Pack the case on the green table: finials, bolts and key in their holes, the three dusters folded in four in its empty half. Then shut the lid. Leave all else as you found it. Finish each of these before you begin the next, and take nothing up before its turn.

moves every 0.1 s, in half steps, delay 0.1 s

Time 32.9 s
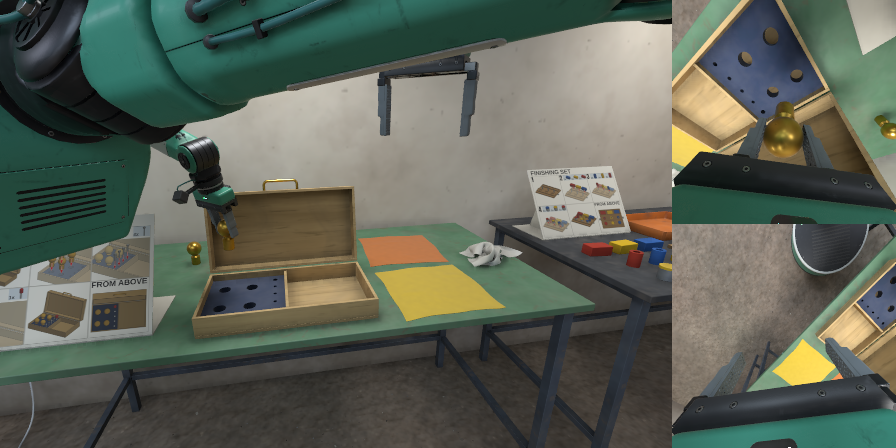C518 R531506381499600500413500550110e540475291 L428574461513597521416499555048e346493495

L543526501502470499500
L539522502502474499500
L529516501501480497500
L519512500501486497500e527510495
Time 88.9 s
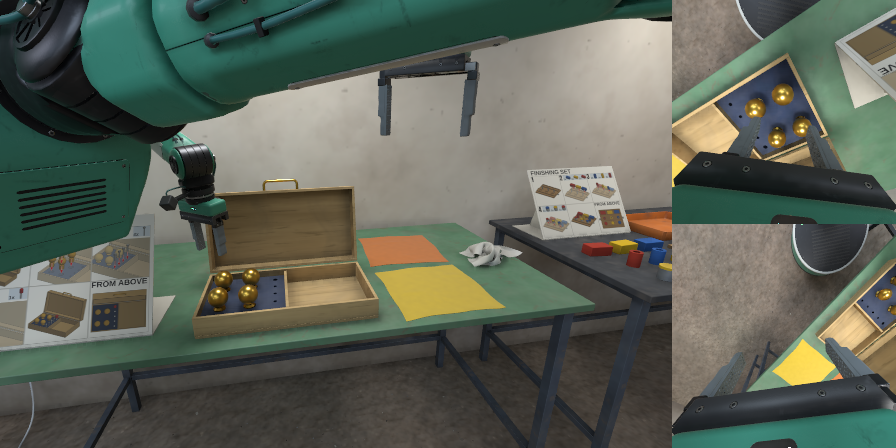C518 R531506381499600500413500550110e540475291 L421571440504600506414500551063e352489495

L470402535e434434504
L464406540500498500500e428438498
L454418548500496500500e410446496
L441436556500494500500e394462489
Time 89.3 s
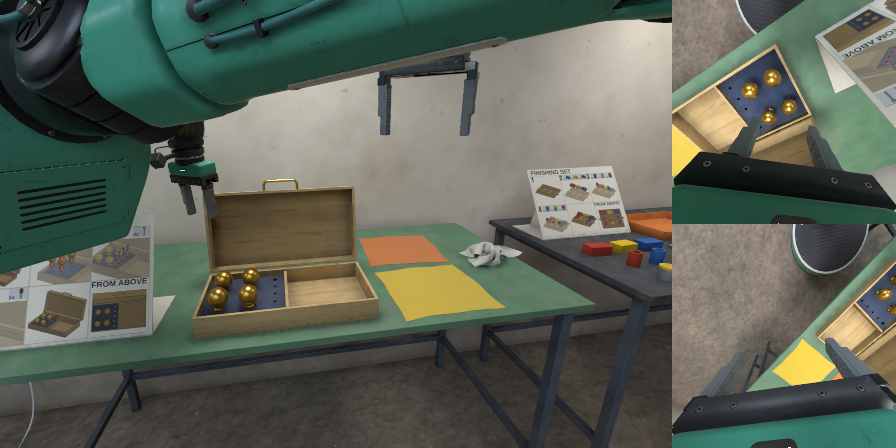C518 R531506381499600500413500550110e540475291 L414552449504600507413500550063e336476494

L428454566500492500500e384482481
L422468571502490499500e380492474
L417480571502488499500e380500467
L417484571503488501500
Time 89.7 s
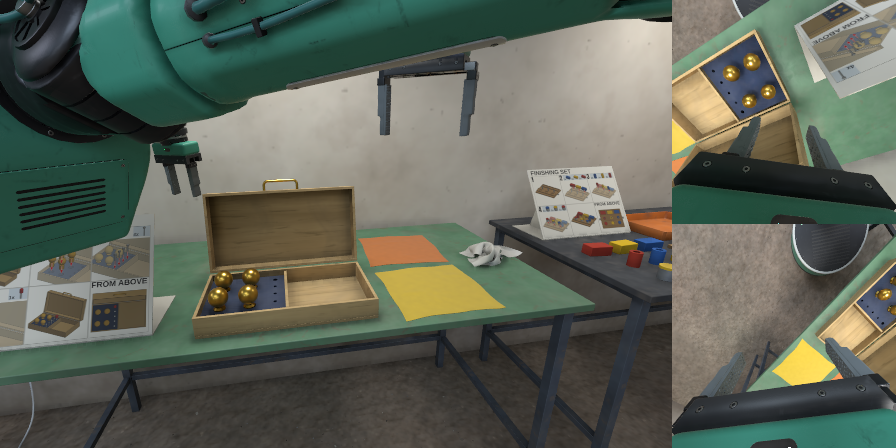C518 R531506381499600500413500550110e540475291 L399544463505600507410501544063e311474489

L420484572503488501500
L419484570503488501500
L414488566504488500500
L408494560504486500500
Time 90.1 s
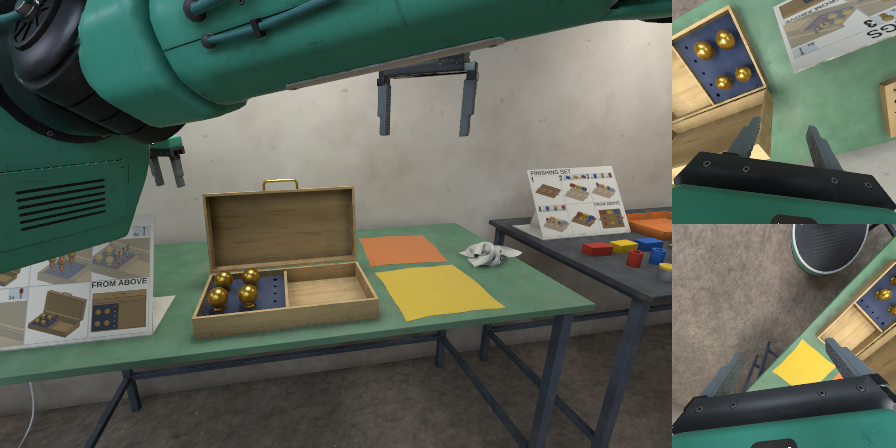C518 R531506381499600500413500550110e540475291 L383542477504599509407500536063e288477479

L403502552504486500500
L398510545504484500500
L398514541504484500500
L399514538504484500500
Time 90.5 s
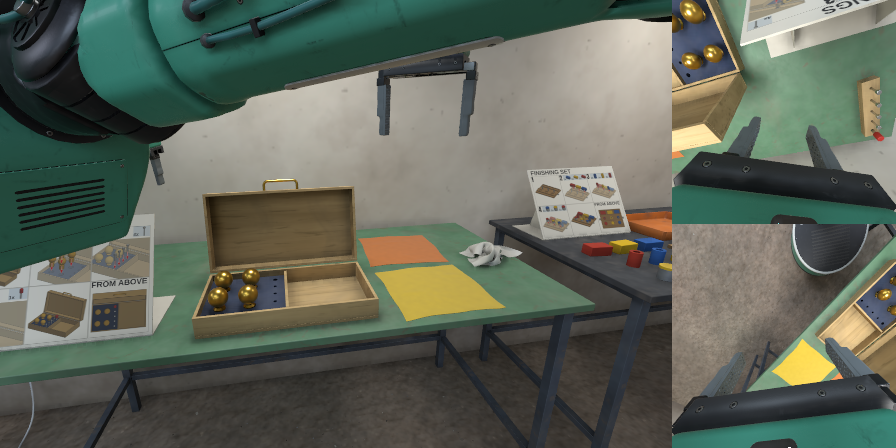C518 R531506381499600500413500550110e540475291 L363543488504599513403501526063e269483464

L399514538506484501500
L399514538506484501500
L399514538504484500500
L398514536504484500500
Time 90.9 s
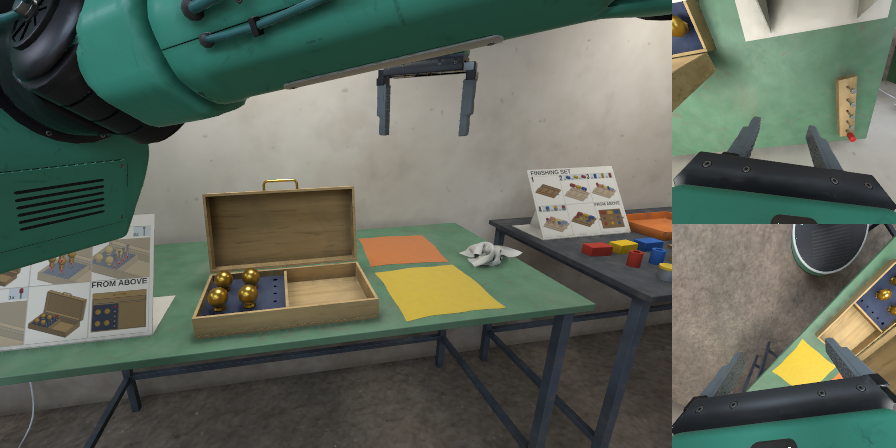C518 R531506381499600500413500550110e540475291 L342546496503599516401500515063e257488448

L398516536506484501500e463524431
L399518535506486501500e468526435
L403528530504488500500
L408542523504490500500
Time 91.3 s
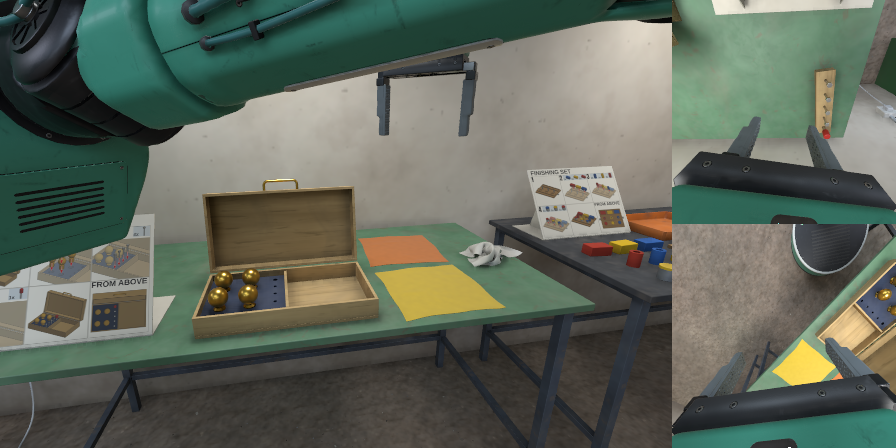C518 R531506381499600500413500550110e540475291 L322551504501598519400500505063e250493434

L415560511503492501500
L426572502
L433582495e489510464
L438584492
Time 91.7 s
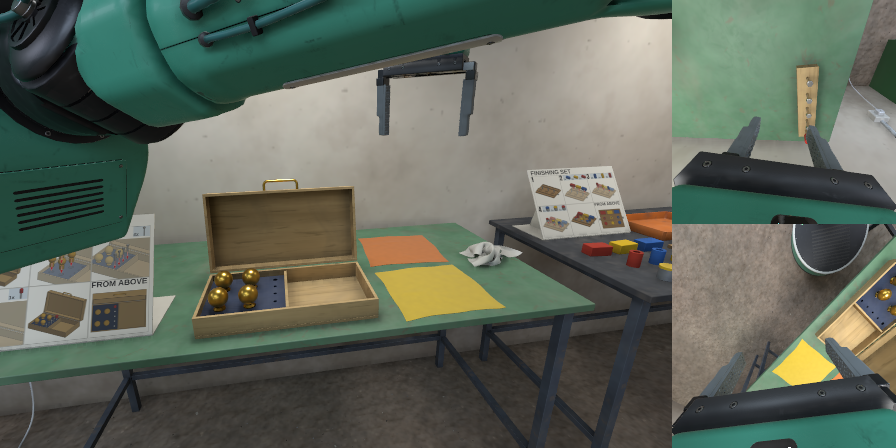C518 R531506381499600500413500550110e540475291 L306566505500598520400500501063e246494425

L443578491
L447570491
L460554492
L471538495
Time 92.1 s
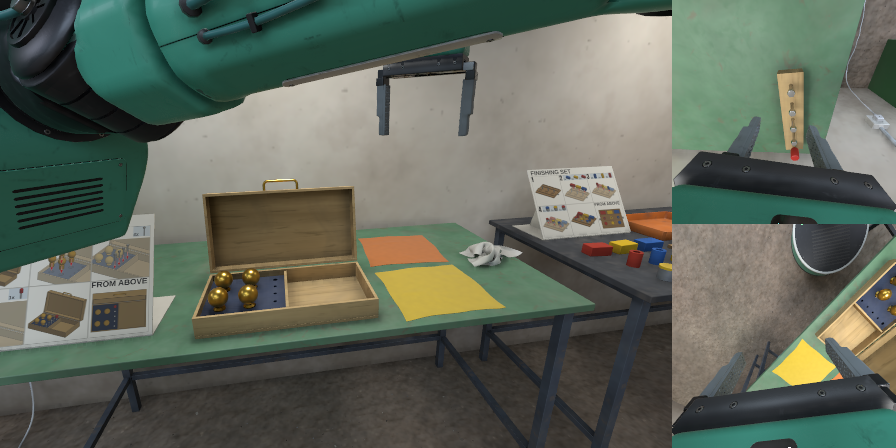C518 R531506381499600500413500550110e540475291 L295580504501598520400500501063e245494421

L485518498
L494504499
hold
L501498497
hold
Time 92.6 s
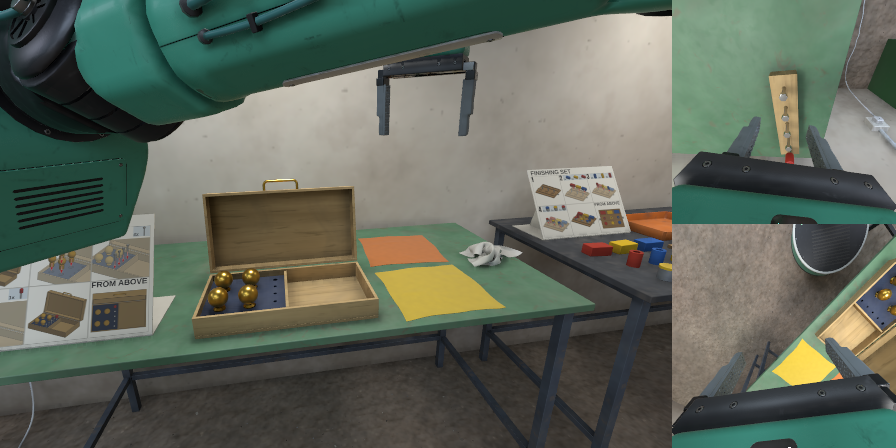C518 R531506381499600500413500550110e540475291 L293583504501598520400500501063e245494421

hold
L501498497
L503498498
hold
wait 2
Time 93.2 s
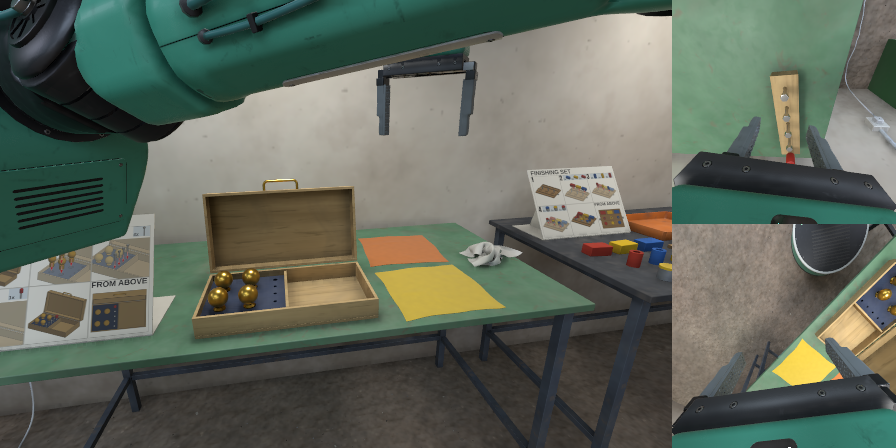C518 R531506381499600500413500550110e540475291 L294583504501598520400500501063e245494421

L500508496500504500495
L498520494500510500500e500506500
L498536494501516502495e502504506
L500544493503522501500e506492520
L502548492500524500495e507478529
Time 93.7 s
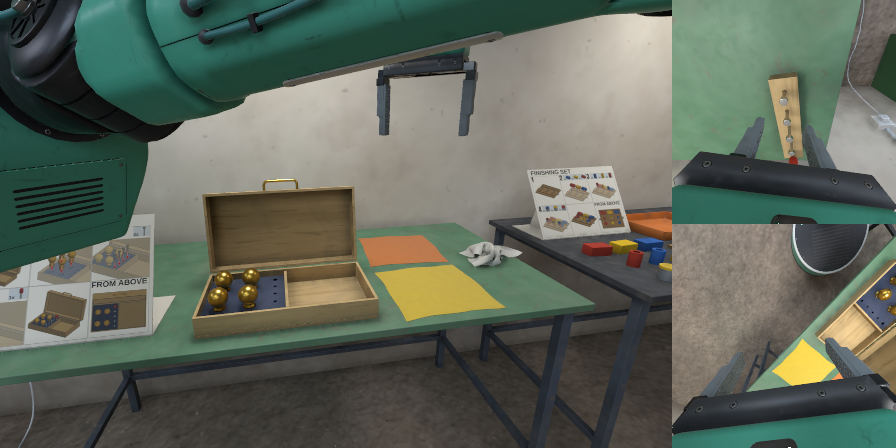C518 R531506381499600500413500550110e540475291 L294589503502598521400500509053e246493423

L501548490500522500500e510480534
L500538493500518500495e509480532
L500528493500514500500
L500514496500508500495
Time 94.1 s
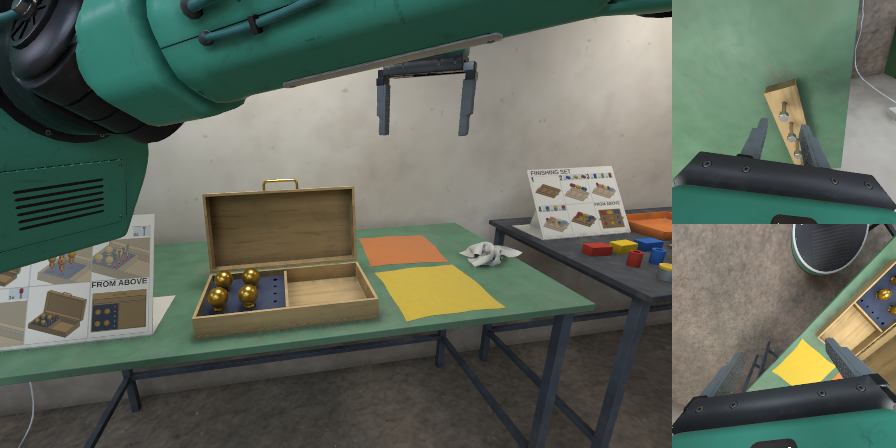C518 R531506382499600500413500550110e540475291 L294598502505598520403500524043e248490429

hold
L501498497502500499495
hold
L499498498500500500500
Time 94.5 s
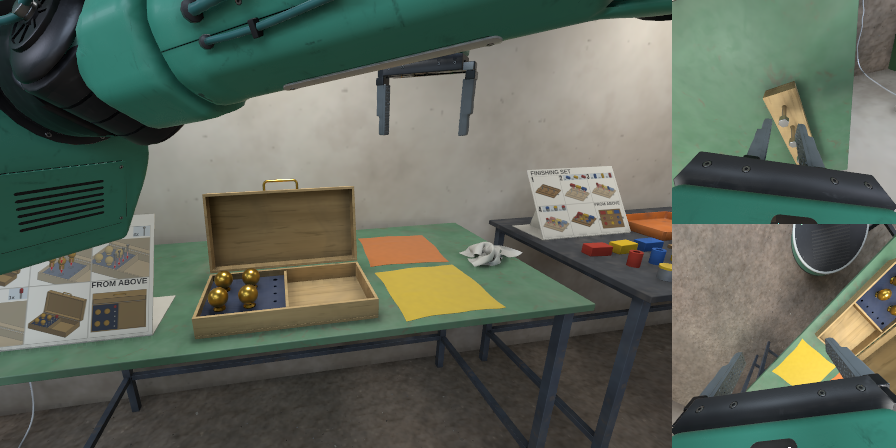C518 R531506381499600500413500550110e540475291 L294599501506598521404500526033e248490429

hold
hold
L500504500
L501510502500500500497e506496517
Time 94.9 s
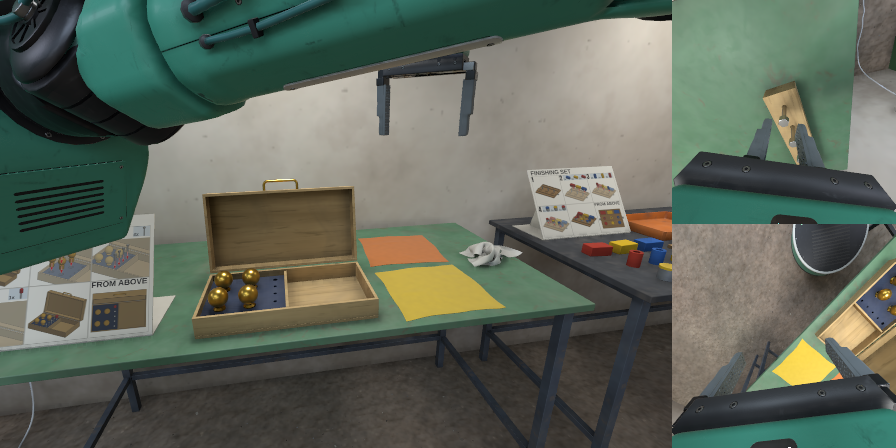C518 R531506381499600500413500550110e540475292 L294599501506598520404500526033e248490430

L501518502e510492527
L500524504e512494530
L500526504e511498533
L500524504
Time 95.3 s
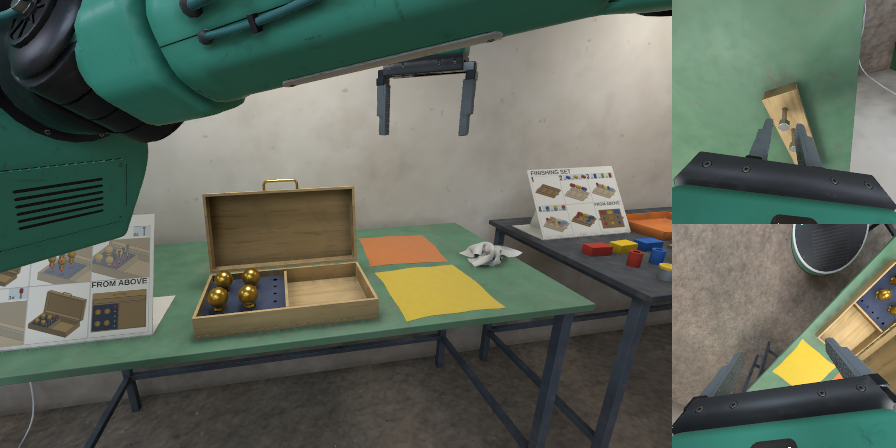C518 R531506381499600500413500550110e540475291 L294604502506598520404500526030e250489436

L499520503
L499514503
L502508499
hold
